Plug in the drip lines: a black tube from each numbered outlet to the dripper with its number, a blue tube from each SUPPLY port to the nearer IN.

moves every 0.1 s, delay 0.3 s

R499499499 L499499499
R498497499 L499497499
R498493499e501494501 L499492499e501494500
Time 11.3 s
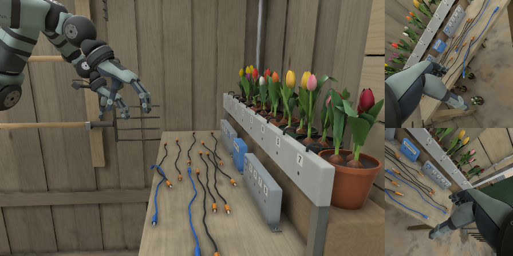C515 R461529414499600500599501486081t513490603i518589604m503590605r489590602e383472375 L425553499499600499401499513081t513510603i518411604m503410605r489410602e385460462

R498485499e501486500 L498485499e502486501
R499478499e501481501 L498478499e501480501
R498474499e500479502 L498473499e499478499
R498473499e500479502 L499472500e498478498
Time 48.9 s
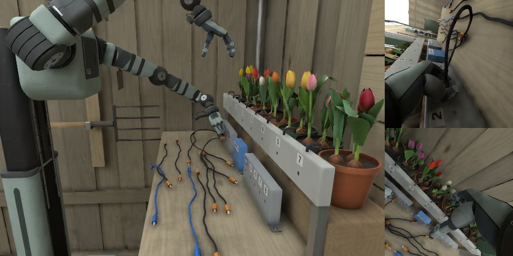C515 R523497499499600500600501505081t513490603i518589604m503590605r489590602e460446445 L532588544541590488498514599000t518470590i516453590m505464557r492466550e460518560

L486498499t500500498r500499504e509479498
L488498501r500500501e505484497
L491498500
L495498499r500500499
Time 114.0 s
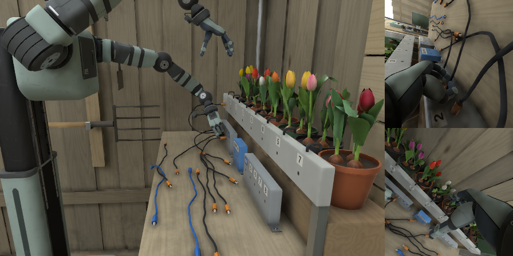C515 R521496499499600500600501505081t513490603i518589604m503590605r489590602e460446445 L530588546539592501496501600000t516469588i517455590m505463553r491464548e467503555

L504496497t498510502i498487503m500500505r500501504
L501495497t499506501i497487505
L492497498i499496501
L489494498r500500501
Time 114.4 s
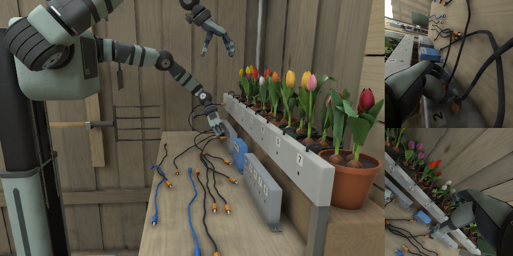C515 R523497499499600500600501505081t513490603i518589604m503590605r489590602e460446445 L530589546540592502495500600004t515474590i516452588m505463560r491465553e468501555

L485490498
L483485498t501500500i500501500
L482486497500496502500t500499500i500502500
L481489497499490504500
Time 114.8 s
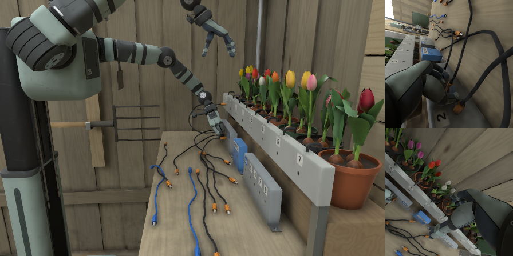C515 R523497499499600500600501505081t513490603i518589604m503590605r489590602e460445445 L530587545541591501495501600014t514479591i514441592m505464563r491466555e470497553

L477491497498486506500t500499500
L473491496498484507500
L476491493498483507500
L483492489497483507500t500501500i500499500
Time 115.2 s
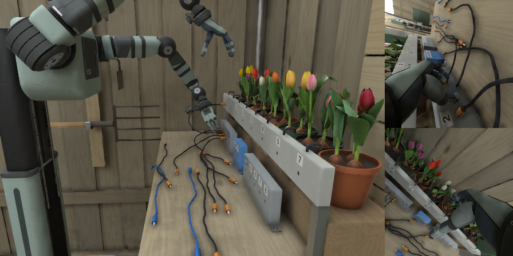C515 R523497499499600500600501505081t513490603i518589604m503590605r489590602e460445444 L522582545539592504488501599013t514479591i514443592m505464563r491466555e471486550

L492493484496483507500
L499494480496483506500i500499500
L503496473496482506500t500501500
L504497468495482506500e502491475
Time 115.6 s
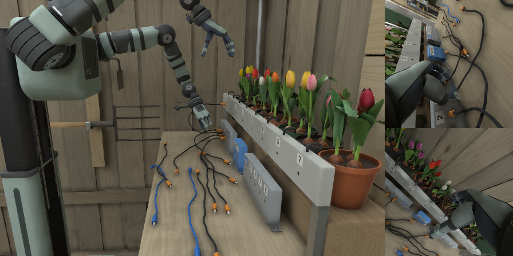C515 R523497499499600500600501505081t513490603i518589604m503590605r489590602e460445445 L513579542527596508464502593013t514478591i514443592m505464563r491466555e470475545

L504497469495483505500
L503499472495483505500
L502500474494483505500
L502500473494483504500
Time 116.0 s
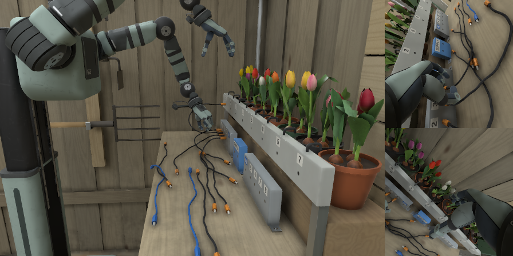C515 R523497499499600500600501505081t513490603i518589604m503590605r489590602e460445445 L513578532516598508441503580014t514479591i514442592m505464563r491466555e471469537

L503501471494483504500
L503502469493482503500
L503502468493482503500
L503502469493483502500
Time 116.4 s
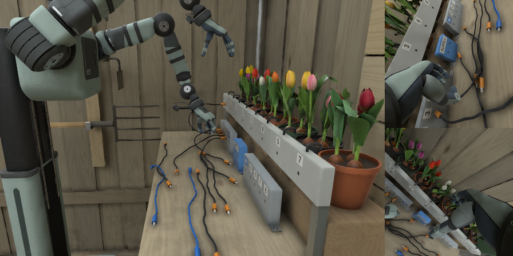C515 R523497499499600500600501505081t513490603i518589604m503590605r489590602e460446445 L514578520508600502422504563014t514480591i514442592m505464563r491466555e471467530

L502502471493483502500
L501503471493482502500
L502503472492482501500
L502503472492483500500
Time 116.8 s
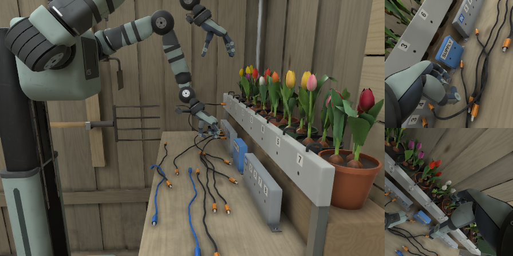C515 R523497499499600500600501505081t513490603i518589604m503590605r489590602e460446445 L516579507503600494409506540014t514480591i514442592m505464563r491466555e471466522

L502503471492483500500
L501503471493482500500e503511496
L501503472493482499500e504514499
L502503472493482498500e503516493
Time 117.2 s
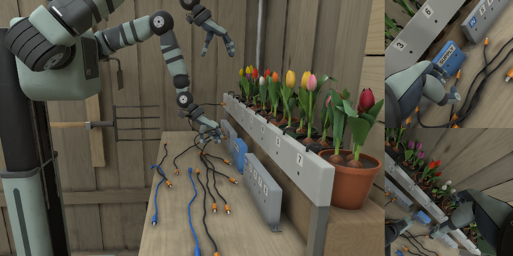C515 R523497499499600500600501505081t513490603i518589604m503590605r489590602e460446445 L517580495504599484401507515014t514480591i514442592m505464563r491466555e471468516

L502504470493483498500e504523491
L503504467493483498500e504528491
L504505469493482497500e503533491
L504506472493483496500e501535490
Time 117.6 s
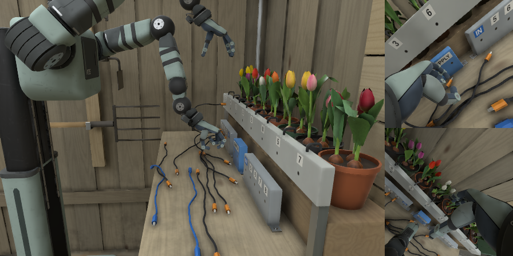C515 R523497499499600500600501505081t513490603i518589604m503590605r489590602e460445445 L519582482511596475401508488014t514480591i514442592m505464563r491466555e472473514

L508510472495486497500e500539488
L514513472497491498500e496539485
L515514476498495499500e495535488
L514511483e495528492
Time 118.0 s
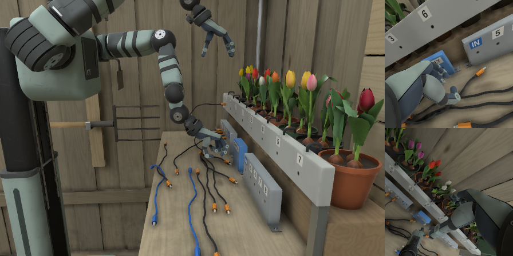C515 R523497499499600500600501505081t513490603i518589604m503590605r489590602e460446445 L521584469522592469408509462014t514480591i514442592m505464563r491466555e473486510

L509507491e497518498
L503503497e499511502
hold
hold
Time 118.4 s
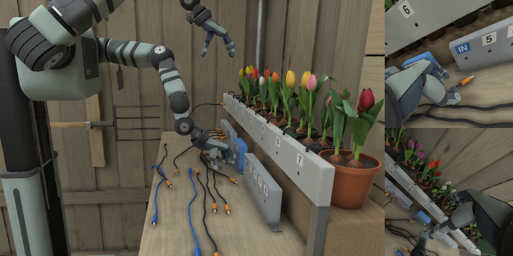C515 R523497499499600500600501505081t513490603i518589604m503590605r489590602e460445445 L527590459526591468412509453014t514480591i514442592m505464563r491466555e471500505

hold
hold
hold
hold
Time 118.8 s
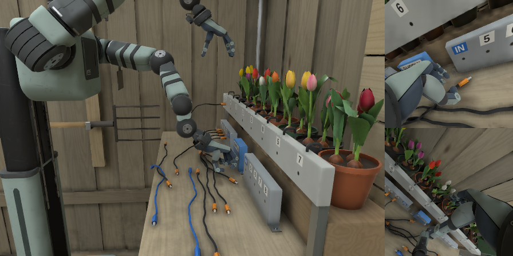C515 R523497499499600500600501505081t513490603i518589604m503590605r489590602e460446445 L528591458526591468412509454014t514480591i514442592m505464563r491466555e471503506

L500499501
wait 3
L502505496t500499500
L506510492499499501500
L505513491499499502500e493521493
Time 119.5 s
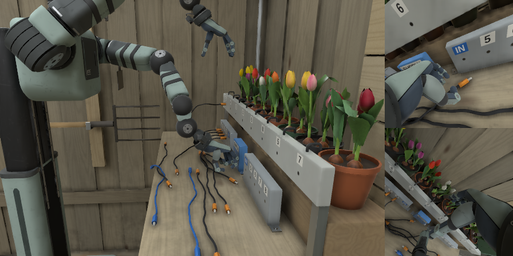C515 R523497499499600500600501505081t513490603i518589604m503590605r489590602e460446445 L529591458526591468412509454014t514480591i514442592m505464563r491466555e471503506

L504512493
L502512497
L500510499t500499500i500502500
L499507500t500496500i500505500
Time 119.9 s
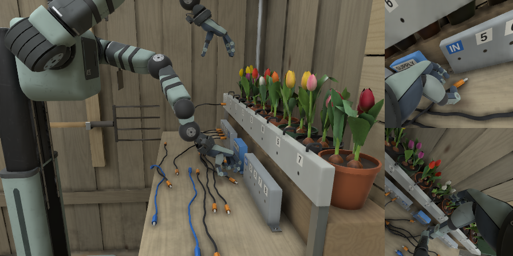C515 R523497499499600500600501505081t513490603i518589604m503590605r489590602e460446445 L531595455525591467412507453014t514479591i514442592m505464563r491466555e469508503

L498504500499500501500t500496500
L498502500499500502500t500496500i500505500
L498501501499500503500i501505500
L498501500498500504500i501505500
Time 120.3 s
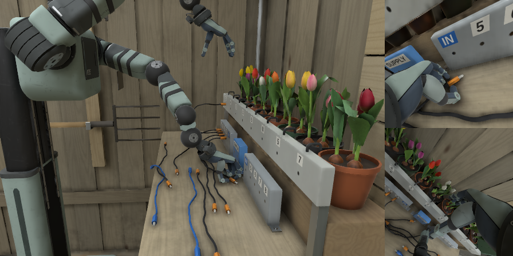C515 R523497499499600500600501505081t513490603i518589604m503590605r489590602e460446445 L532599455525591467412507452011t514478590i514444592m505464563r491466555e467512501

L499501500498500503500t500498501i501505500
Lt500501500i500501499
Lt500498499i500504498m500500499r500500499
Lt500493496i501507495m500500497r500500497
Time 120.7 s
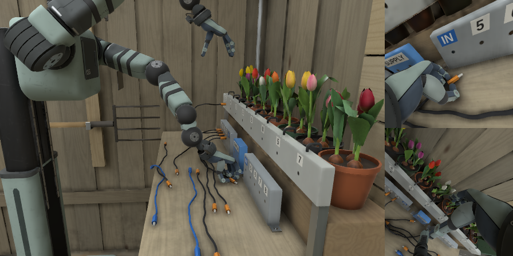C515 R523497499499600500600501505081t513490603i518589604m503590605r489590602e460446445 L531600454521591465412502452005t515474590i515450592m505464563r491466555e468512502

L498500500t501490495i502510494
Lt501491496i502509495m500500497r500500498
Lt500494498i501507497m500500497r500500498
Lt500497500i500504499r500500498
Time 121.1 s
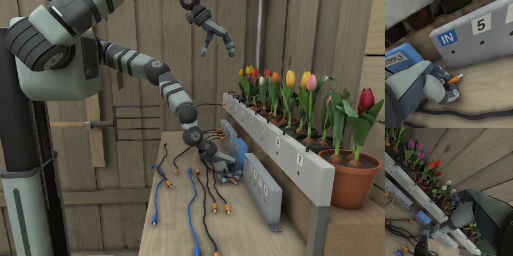C515 R523497499499600500600501505081t513490603i518589604m503590605r489590602e460446445 L531600454520591464412500452003t515473589i515452591m506464561r491466554e468512502

Lm500500497r500500498
Lt500496499i501505498r500500498
Lt500494498i501506497m500500497r500499498
Lt500493497i501507496r500499498
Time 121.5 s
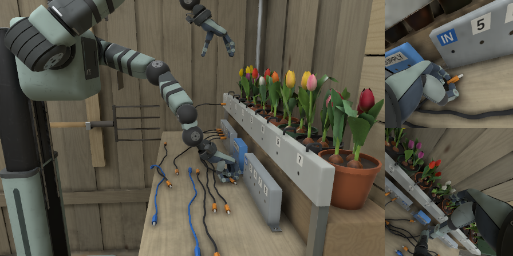C515 R523497499499600500600501505081t513490603i518589604m503590605r489590602e460446445 L531600454520591464412501452002t515473589i515452591m506464558r491466551e468512502

Lt501492497i502508496m500499498r500499498
L498499501t501488495i502511494
L497494500500499500500t502482490i504517488r500499499e501500504
L495488500500498501500t503480488i503519486
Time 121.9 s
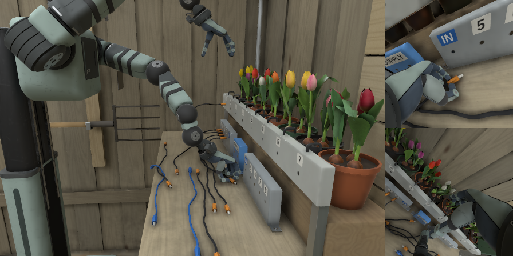C515 R523497499499600500600501505081t513490603i518589604m503590605r489590602e460446445 L531600454520591464412501452002t515473589i515452591m506463554r491465549e468512502

L488480501499496502500t503484491i502515489m500499499r500499499
L480472503498492504500t502489494i502511493
L477467514497489506500t502488494i503512493
L477466527496488507500t502485492i503514491
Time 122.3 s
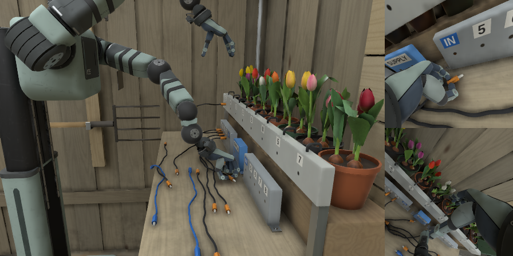C515 R523497499499600500600501505081t513490603i518589604m503590605r489590602e460445445 L529597454519592465413499451002t514472589i516453591m506462553r491464547e469511504

L480468538496488507500t503482490i504516489
L482471543496488506500t503480488i505518486
L483473544495488506500t503478486i505520484e504474538
L483473544495488506500t504476484i506522482e502463534
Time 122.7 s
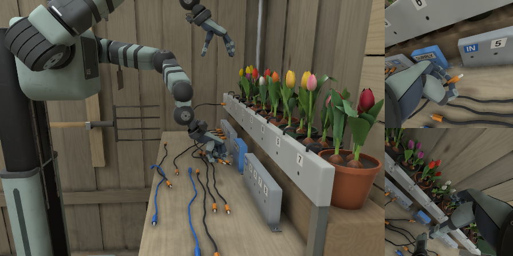C515 R523497499499600500600501505081t513490603i518589604m503590605r489590602e460445445 L521583462518591463422490438002t515472589i516453591m506462552r491464547e473502513

L483473545495487506500e498458532
L483473545495487506500e493457534
L482474545494487506500e489460535
L483474545494488505500e485466538
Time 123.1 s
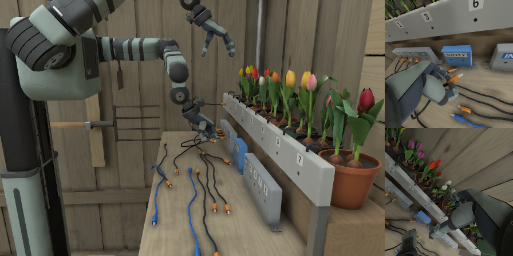C515 R523497499499600500600501505081t513490603i518589604m503590605r489590602e460445445 L514571480517590459435479427002t515471589i516453591m506462552r491464547e475491529

L484475546494488505500e481476544
L487477547493487505500t502478485i505521483
L492482549492487504500t502482488i504518487m500500499
L497487550492487503500t501486492i503514491r500499499
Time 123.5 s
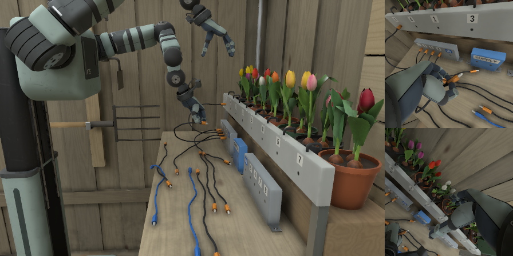C515 R523497499499600500600501505081t513490603i518589604m503590605r489590602e460445445 L507560500519587455451468419002t516471589i516453591m506462552r491464547e470473545

L503493551493487503500t501490495i502511494
L508498551493487503500
L513503550493487502500m500500501
L516505549493488501500e478516526
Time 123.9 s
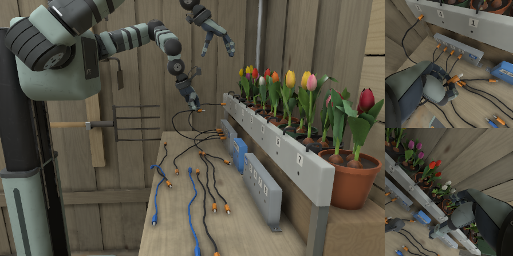C515 R523497499499600500600501505081t513490603i518589604m503590605r489590602e460446445 L505553521523583449470456415002t515472589i516453591m506462552r491463546e459469567

L517507549493489501500r500501501
L519508546493489500500
L525509537493488499500t502487494i502512492
L529510526492487499500t502484492i502515490
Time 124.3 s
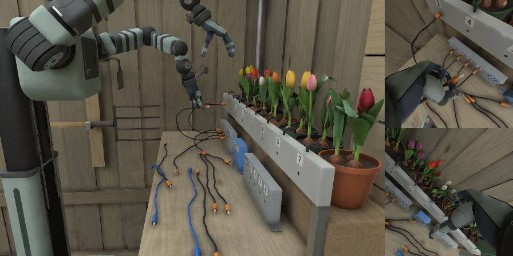C515 R523497499499600500600501505081t513490603i518589604m503590605r489590602e460446445 L511555543531578445487446417003t515472589i516453592m506462552r491463546e447473581

L527508513494490499500t502482490i503517488
L521506504497494499500t503480488i505519485
L512503500498497499500t503478486i505521483
L504500499499498500500t502482490i504518487
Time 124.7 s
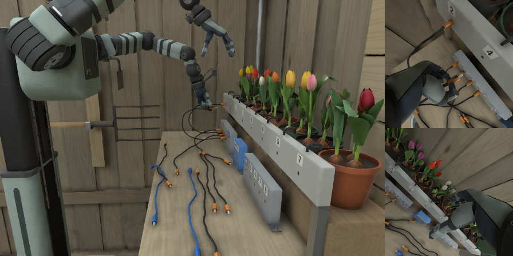C515 R523497499499600500600501505081t513490603i518589604m503590605r489590602e460446444 L523559558541571443501437423002t515472589i516453592m506462552r491464547e446478583

Lt501486493i503514491m500500499r500499499
Lt501489495i502511493
hold
hold
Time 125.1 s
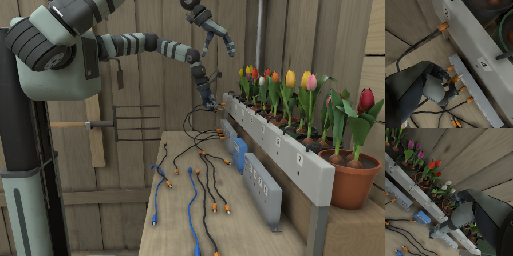C515 R523497499499600500600501505081t513490603i518589604m503590605r489590602e460445444 L528561558544569443505435424002t515472589i515453592m506462552r491464547e449480581

hold
hold
L498499498
hold
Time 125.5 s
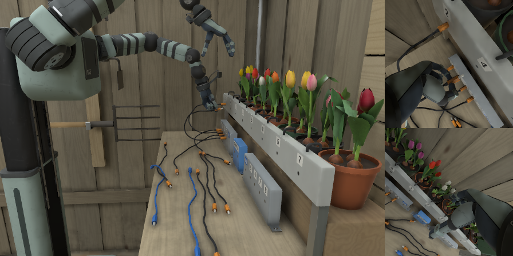C515 R523497499499600500600501505081t513490603i518589604m503590605r489590602e460446445 L528561558544570443505435424002t515472590i518453592m506462551r491463546e449480580

L499499498
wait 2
L504498499500499504500
L510497500500497508500
L513496499500496510500
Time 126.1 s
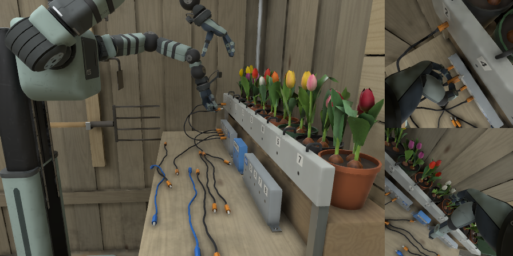C515 R523497499499600500600501505081t513490603i518589604m503590605r489590602e460446445 L528561558544570443505435424002t515472590i518453592m506462551r491463546e450480580

L513497499499497509500
L512497499499498506500t503489494m500501501r500501501
L509498499
L508498499
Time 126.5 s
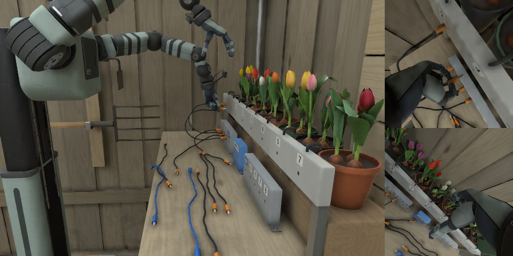C515 R523497499499600500600501505081t513490603i518589604m503590605r489590602e460446444 L531560559539573444514436425002t515472590i518453592m506462551r491463546e456479573

L507498499
L507497499
L508497499t503486493i501514490
L507498498t504483491i502516488
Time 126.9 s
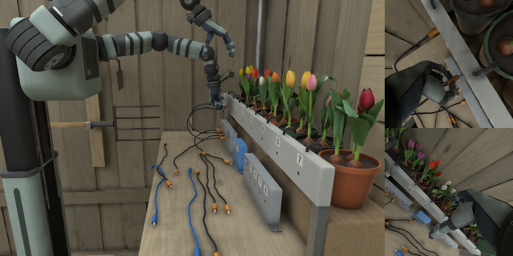C515 R523497499499600500600501505081t513490603i518589604m503590605r489590602e460445445 L536560558536575444519436426002t516472589i518453592m506463552r491464547e462480566

Lt505481489i503518486
Lt505479487i504519485
Lt506477485i506521483
Lt506476484i506522482
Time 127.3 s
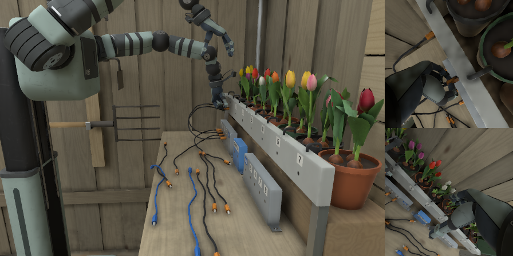C515 R522497499499600500600501505081t513490603i518589604m503590605r489590602e460446445 L538559559536575444519436426002t514472589i516453591m506463552r491464547e464481563

L501499499
L499500499t504481489i504518488
L499500499t501493497i501507497
L499500499t499500500i500501500
Lt500501500i500500499
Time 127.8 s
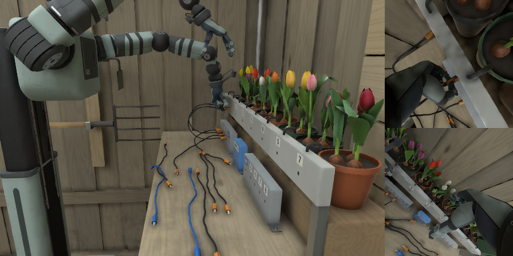C515 R522497499499600500600501505081t513490603i518589604m503590605r489590602e460446445 L538559558536575444519436426001t515471589i516453591m506463552r491464547e464481563

L498499498i500500499
L494499498t501501500i500500499
L490499499501501499500t501503500i500498499
L487499499t500506501i499494499m500501503r500501502
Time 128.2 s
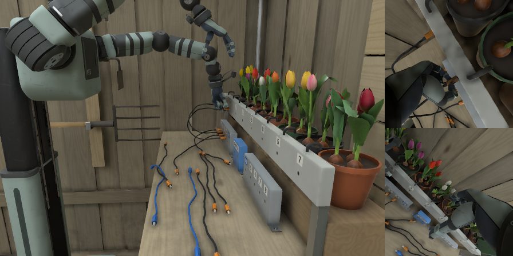C515 R523497499499600500600501505081t513490603i518589604m503590605r489590602e460446445 L538560558536575444519436426003t513473590i515451592m506463552r491464547e464481564

L488498499500501499500t500506501i499493500m500501506r500502505
L492498499t500502500i500496500m500501506r500502505
Lt500499500m500500505r500501505
Lt500497500m500500504r500500504
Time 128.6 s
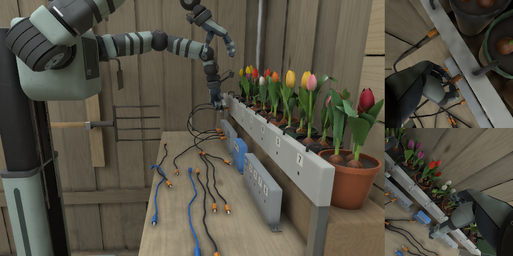C515 R523497499499600500600501505081t513490603i518589604m503590605r489590602e460445445 L535560558536575444517436425008t514476590i515448591m506463553r491464547e461479568

hold
Li499501500m500500502
Lt500496500i500504500r500500501
L498499498
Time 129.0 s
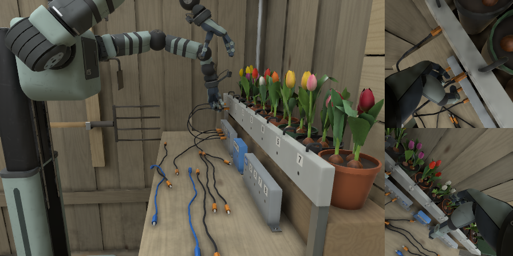C515 R523497499499600500600501505081t513490603i518589604m503590605r489590602e460446445 L533560558536575444517436425011t514478590i515444591m506464560r492466554e459479569

L497499498t500497500i500504500
Lt500498500i500504500
Lt500498500i500504500
L500499499t500498500i500504500
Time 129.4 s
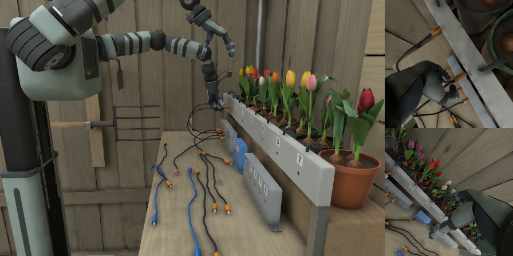C515 R523497499499600500600501505081t513490603i518589604m503590605r489590602e460445445 L533560558536575444517436425006t514474590i515447591m506464562r492466555e459479569

Lt500497500i500505500
L500500498t500497500
L502499498t500496500i501505500
L504499498t500501500i501505499
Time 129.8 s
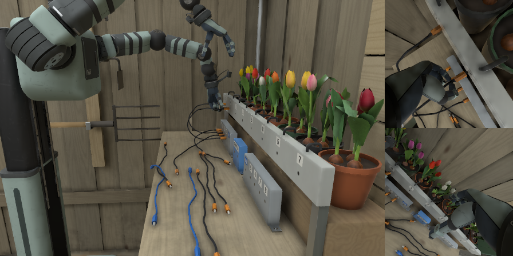C515 R523497499499600500600501505081t513490603i518589604m503590605r489590602e460445445 L533560558536575444517436425001t514472590i515452591m506464562r492466556e459479569

L506498498t501497498i501503498
L507497498t503489494i502510493m500500498r500500498
L508497497t504482489i503516488m500500497
L510496497t504481489i504518487r500500497
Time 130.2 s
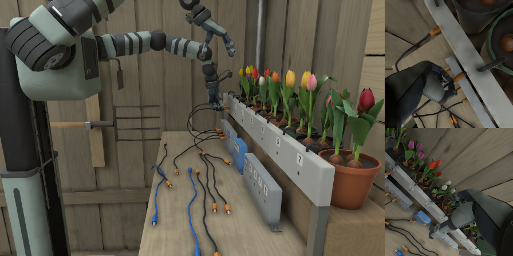C515 R522497499499600500600501505081t513490603i518589604m503590605r489590602e460445445 L534560558536575444517436425000t513470591i516455593m506464562r492466556e460479568

L512495498t504482489m500500497
L515495498r500500498
L517495497m500500497r500500498
L516496496500501498500r500500498
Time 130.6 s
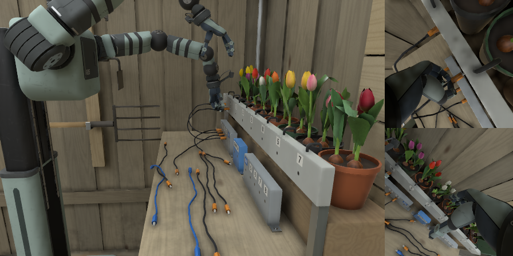C515 R522496499499600500600501505081t513490603i518589604m503590605r489590602e460446445 L535560558535575444518436425000t513468590i516455592m506464560r492466553e462480566

hold
Lm500500497r500500498
hold
hold
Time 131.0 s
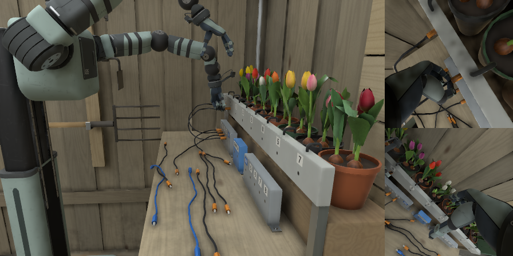C515 R521496499499600500600501505081t513490603i518589604m503590605r489590602e460446445 L536560558535575444518436425000t513467590i516454592m506464556r492466551e464481562

Lm500499499r500499498
L516495495
L515496495t504486491i504517489m500499500r500499500
L512496496t503495496i502506495m500500504r500501503
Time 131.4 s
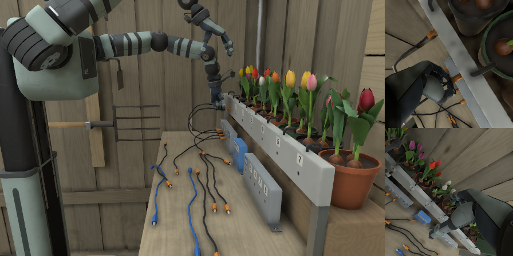C515 R521496499499600500600501505081t513490603i518589604m503590605r489590602e460446445 L536560558535575444518436425000t513467590i516454592m506463553r492465548e464481562

L509497497t502506501i499494499m499501508r500501507
L506498497t502511501i499490500r500501507
L502498498t502513502i498491500m500500505
L498498498t505514504i499493501
L490497501t501505501i499498500
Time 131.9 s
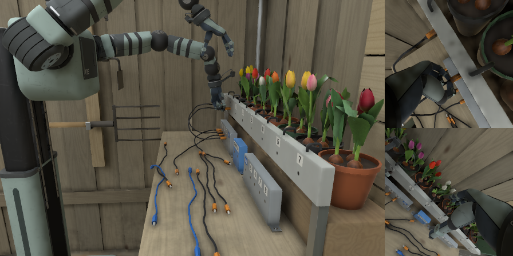C515 R522497499499600500600501505081t513490603i518589604m503590605r489590602e460446445 L537559558536575444517436425000t511467588i515450591m505464559r492466552e464481564

L487492505t500500501i500501500
L485489507t499498500
L483488507501501500500
L480488506504505501500
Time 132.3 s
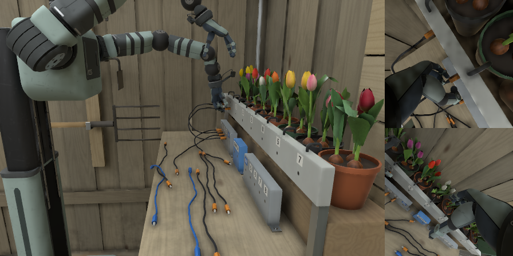C515 R523497499499600500600501505081t513490603i518589604m503590605r489590602e460446444 L537559558536574444516436425015t515480591i514442592m506463562r492466556e462479566

L474490504507509501500e484492516
L472492498509513500500e484492515
L474493490511515499500e488492510
L480494479512515499500t500503500i500497500
